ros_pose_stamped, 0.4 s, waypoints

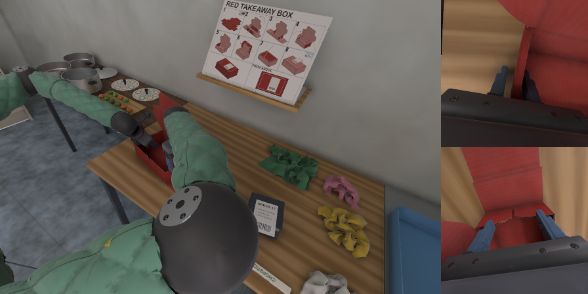R 742 -115 880, -1 0 -100, -100 1 1, 78. L 770 115 823, 54 6 -84, -4 -99 -10, 27. Base. Camera 394 -571 1475, 60 45 -66, 66 -75 8
right_pose: {position: {x: 0.7419, y: -0.1145, z: 0.8798}, orientation: {x: 0.702, y: -0.712, z: -0.003, w: 0.002}}
right_gripper: {position: 0.0783}
left_pose: {position: {x: 0.7700, y: 0.1153, z: 0.8226}, orientation: {x: -0.958, y: 0.033, z: -0.280, w: 0.041}}
left_gripper: {position: 0.0273}
base: {forward: 0.0000, left: 0.0000, turn_left: 0.000}

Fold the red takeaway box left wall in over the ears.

right_pose: {position: {x: 0.7422, y: -0.1152, z: 0.8695}, orientation: {x: 0.702, y: -0.712, z: 0.001, w: 0.002}}
right_gripper: {position: 0.0787}
left_pose: {position: {x: 0.7720, y: 0.1165, z: 0.8206}, orientation: {x: -0.951, y: 0.033, z: -0.302, w: 0.051}}
